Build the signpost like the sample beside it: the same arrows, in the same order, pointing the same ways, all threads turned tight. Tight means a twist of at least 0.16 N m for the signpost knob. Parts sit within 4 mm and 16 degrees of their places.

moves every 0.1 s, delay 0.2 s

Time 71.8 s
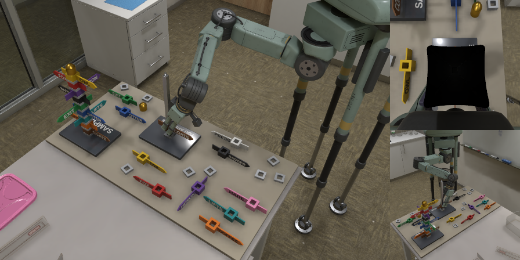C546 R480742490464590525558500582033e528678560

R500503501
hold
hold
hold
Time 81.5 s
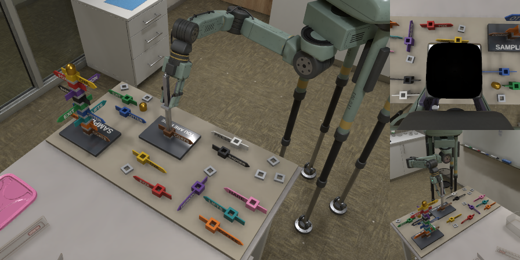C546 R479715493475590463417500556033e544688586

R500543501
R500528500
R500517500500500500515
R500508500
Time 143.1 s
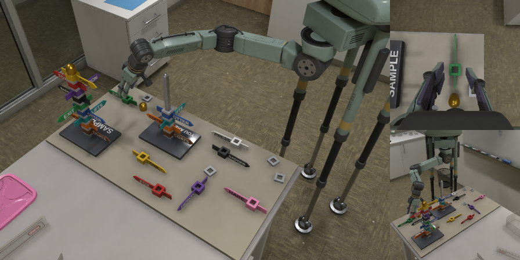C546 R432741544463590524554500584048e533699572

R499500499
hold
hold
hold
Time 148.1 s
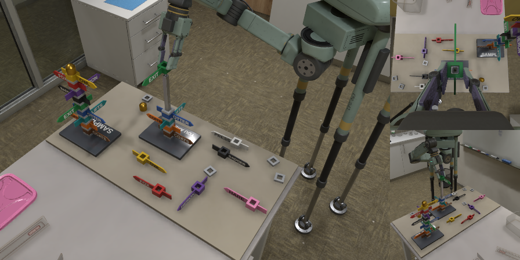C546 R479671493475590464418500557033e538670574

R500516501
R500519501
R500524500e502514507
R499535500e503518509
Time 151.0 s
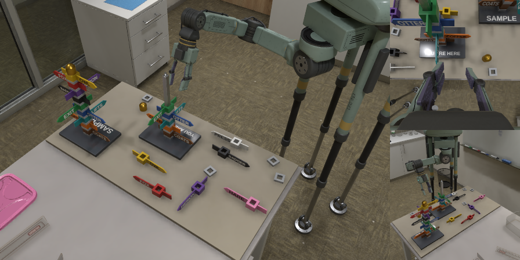C546 R484722528475589463417500556048e563707600

R451525531501499501500e483499489
R452522531501499501500e482497488
R458519528e482498487
R465517523501500501500e484497488
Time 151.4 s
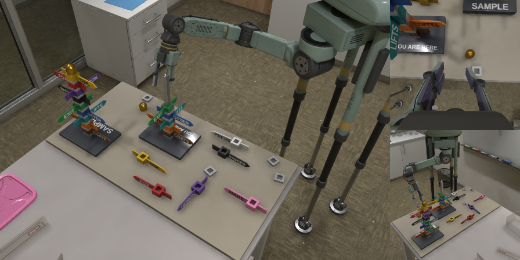C546 R465734541477590462416501554048e559711597

R476515516
R484513510
R493508504
hold
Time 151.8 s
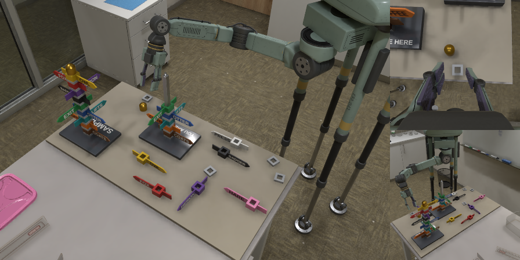C546 R453741550477590462415501553048e553710592

hold
hold
hold
hold
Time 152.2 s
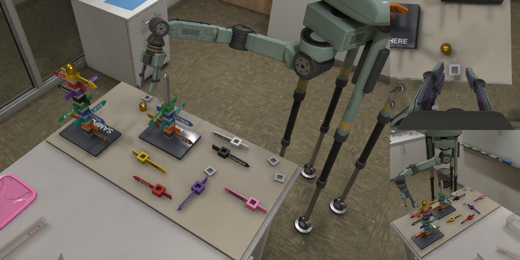C546 R452742551476590463415500553048e552711591

hold
R500510499
R500521499
R500526500
R500523500
R500515500
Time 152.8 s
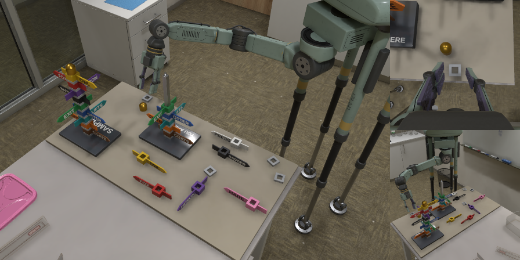C546 R452746551476590463415500553048e552713591

R500508500500500500476
R500503501
R500502500
hold
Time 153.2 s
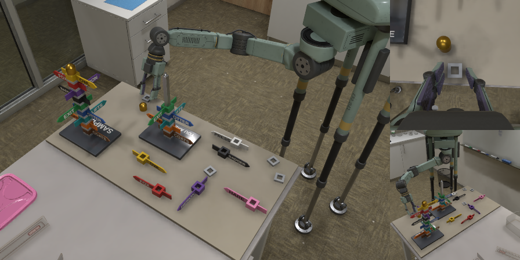C546 R452753551476590463415500553048e553717590

hold
hold
hold
hold
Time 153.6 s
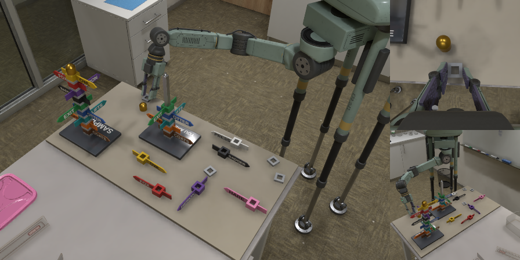C546 R452753551476590463415500553033e553717590

R500489498e499492502
R500475495e497485502
R501459489e494479501
R502450482e492476499
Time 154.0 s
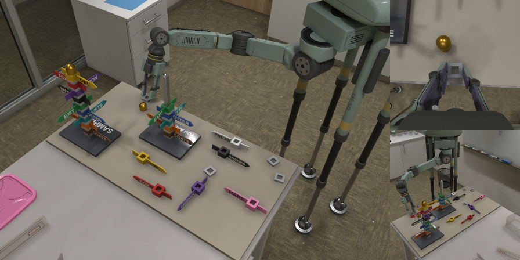C546 R452752550477590463415500553033e553716590

R503444477e489471497
R504441474500501500500e488469495
R505438472e488468493
R506441471e488468491
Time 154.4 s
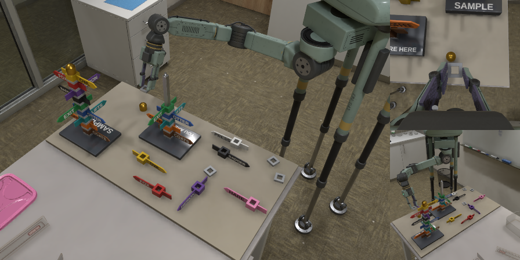C546 R453733544476590463416500554033e550706590

R508443470499501499500
R510442469
R512443469500501500500e489466486
R515443468e491464486
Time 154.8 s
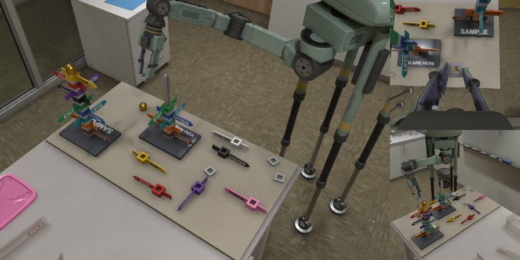C546 R455712534476590464416499555033e545693587

R520446467500501500500e495466488
R525451466e498470489
R529458462e497474488
R532465459e497478488
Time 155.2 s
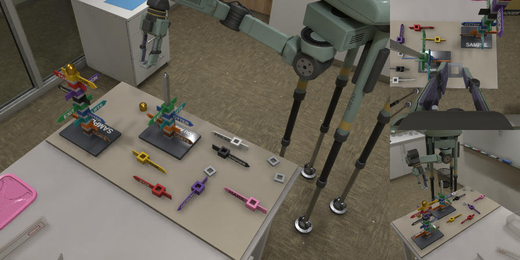C546 R461685519475590464417500556033e541679581

R531480459e497486490
R527492463e496492491
R519500469e496498493
R512503477
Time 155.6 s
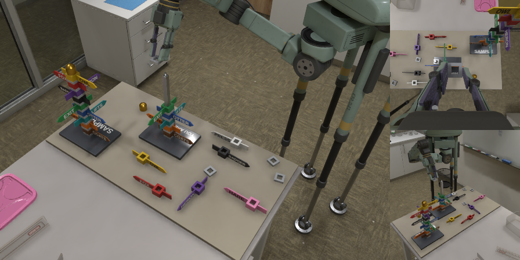C546 R473671503475590464418500557033e540670577

R506504488
hold
hold
hold
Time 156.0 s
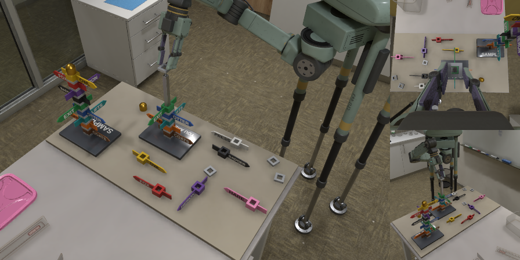C546 R479671493475590464417500556033e538669574

R500500500500501500500
hold
hold
hold
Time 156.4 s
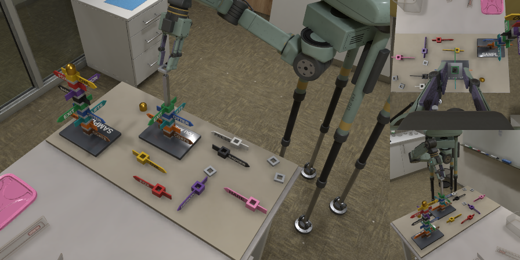C546 R479672493475590464418500557033e538669574

R500506500
R500512500
R500515501
R500515501
R500517500
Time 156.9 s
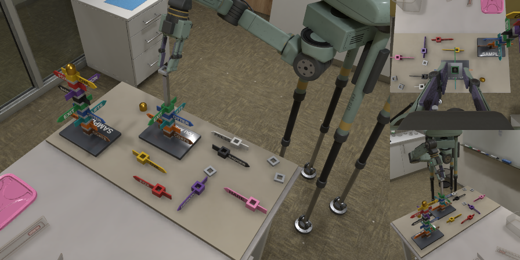C546 R479674493475590464418500557033e538671575

R500521500e502511507
R500529500e503515509
R500537500e503521510
R500544500e503527510
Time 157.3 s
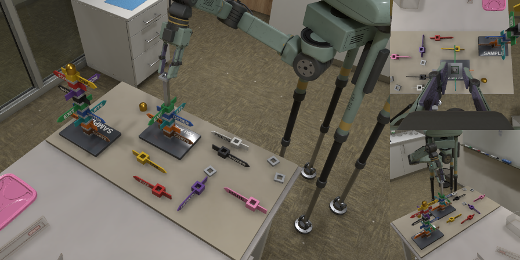C546 R479681493475590464418500557033e539675577

R500545500e504527510
R500541500
R501534500
R500523500
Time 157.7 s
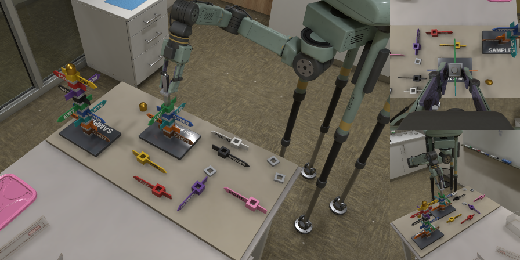C546 R479696493475590464418500557033e540685581

R500513500500500500515
R500506500
R500503500
hold
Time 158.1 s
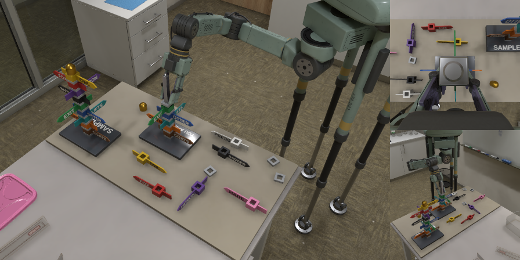C546 R479708493475590464418500557033e541692583

hold
hold
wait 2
R502490504
R507480508
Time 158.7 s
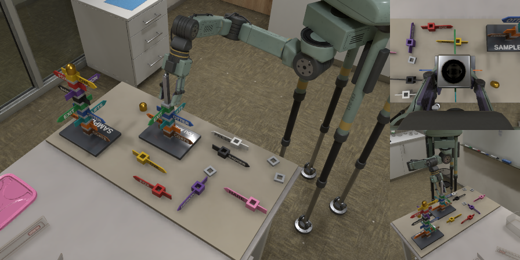C546 R479709493475590464418500557048e541692583

R520477514500499500500e511489512
R533484517500497500500e518494519
R542504513500488500500e520512522
R546524506500477500500e517530516
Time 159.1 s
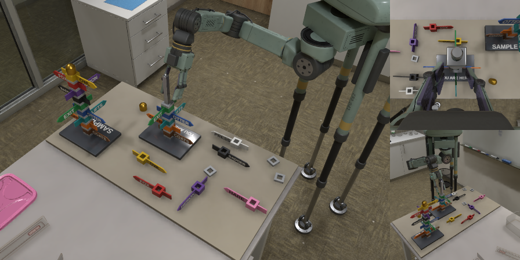C546 R483703496475590464418500557048e543690585

R542535497500467500500e510536507
R536535490500461499500e502535499
R532533483500457499500e492531488
R529532478501457499500e485526481
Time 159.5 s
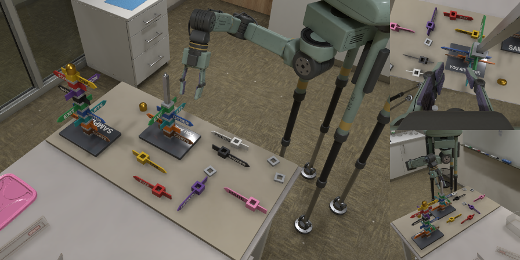C546 R500709499485590458405499532048e550699592

R527530473501457500500e481520476
R526529471500458500500e478515471
R526528469500458500500e477508470
R526528469500460500500e477496472
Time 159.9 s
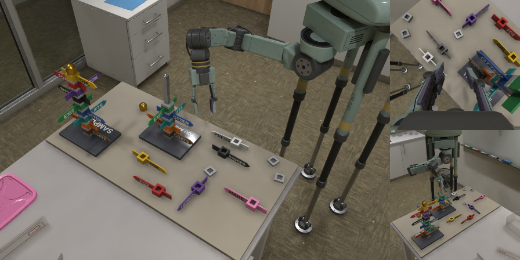C546 R512723490512590458404500472048e545709585

R523527471500469500500e481496475
R520525474500480500500
R515522481500490500500
R509518488500496500500
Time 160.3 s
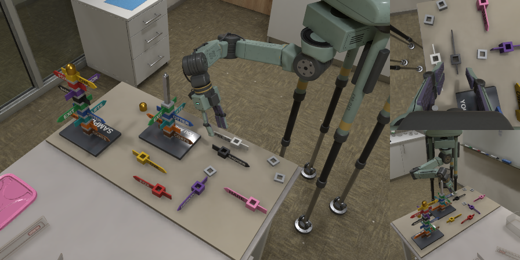C546 R522734477532590470432500426048e536710574

R503510495
hold
hold
hold
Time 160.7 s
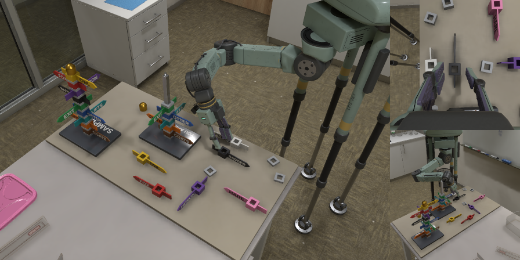C546 R526741472535590474440500420048e534714569

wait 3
R500511501
R501521501
R501525500e506512504
R500522500
